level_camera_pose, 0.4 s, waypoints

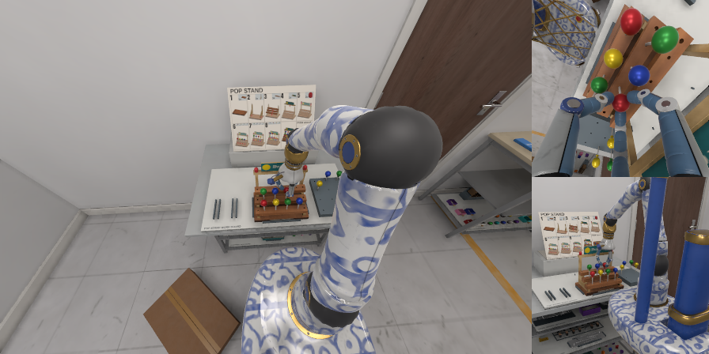R 87 581 423, -4 100 3, -7 -3 100, 23, tips 0 -19 146, 18 9 146, -16 10 146. Base. Camera 738, 0 77 64, 100 0 0
R522645356496600503493497600023t500500500i500500500m500500500 B500500500

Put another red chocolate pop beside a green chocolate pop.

R522645356496600503493497600025t500499500i501501500m498500500
